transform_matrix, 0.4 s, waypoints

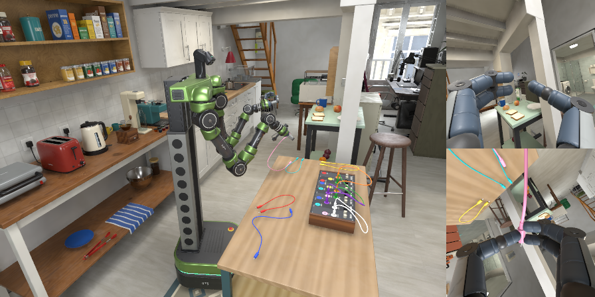R 561 132 249, 42 71 -56, -66 66 36, 2, tips 0 -8 126, 12 11 130, -12 11 130. L 497 474 450, 69 52 51, 69 -69 -22, 21, tips 0 20 130, 12 -18 131, -12 -18 131. Base. Camera 353 -1549 877, -12 91 -39, 99 11 -5
right matrix: -0.628 -0.657 0.418 0.561 -0.219 0.664 0.715 0.132 -0.747 0.357 -0.561 0.249; gripper: 0.002; thumb: 0.000 -0.008 0.126; index: 0.012 0.011 0.130; middle: -0.012 0.011 0.130
left matrix: -0.239 0.685 0.688 0.497 -0.498 -0.695 0.519 0.474 0.833 -0.219 0.508 0.450; gripper: 0.021; thumb: 0.000 0.020 0.130; index: 0.012 -0.018 0.131; middle: -0.012 -0.018 0.131
base: 0.000 0.000 0.000

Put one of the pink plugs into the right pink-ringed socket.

right matrix: -0.657 -0.438 0.614 0.567 0.319 0.575 0.753 0.008 -0.683 0.691 -0.238 0.295; gripper: 0.000; thumb: 0.000 0.010 0.112; index: 0.012 -0.005 0.119; middle: -0.012 -0.007 0.119
left matrix: -0.240 0.686 0.687 0.497 -0.498 -0.694 0.520 0.474 0.833 -0.218 0.508 0.450; middle: -0.012 -0.019 0.131
